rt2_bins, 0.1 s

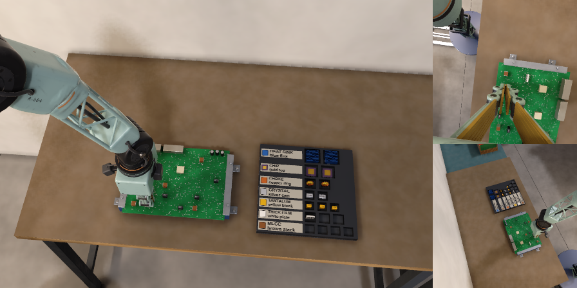R 452 -392 932, 0 0 -100, 100 -1 0, 3. Base. Camera -82 -637 2223, 49 4 -87, 7 -100 -1

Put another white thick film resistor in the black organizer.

0 128 125 135 128 128 128 255 128 128 128
